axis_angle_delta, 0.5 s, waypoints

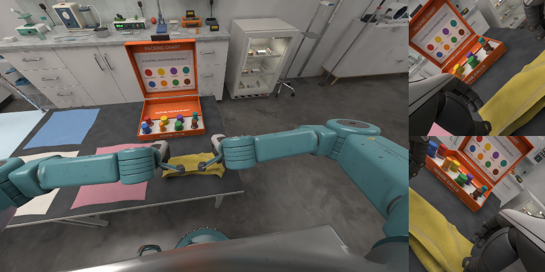R 407 -93 68, 0 0 -100, 100 0 0, 28, tips 15 25 124, 21 68 126, 4 68 125. L 406 96 68, 0 0 -100, -100 0 0, 28, tips 15 -25 124, 21 -68 126, 4 -69 125. Base. Head -8 52. Camera 154 -10 525, 61 -9 -79, -14 -99 0

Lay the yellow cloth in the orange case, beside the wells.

right position: 4.0 0.0 0.4; rotation: -0.80 0.54 -0.27 0.1; gripper: 2.9; thumb: 0.0 0.1 0.0; index: 0.0 -0.2 0.0; middle: 0.0 -0.2 0.0
left position: 4.1 0.0 0.5; rotation: -0.63 -0.76 0.17 0.1; gripper: 2.8; thumb: 0.0 -0.1 0.0; index: 0.0 0.2 0.0; middle: 0.0 0.2 0.0
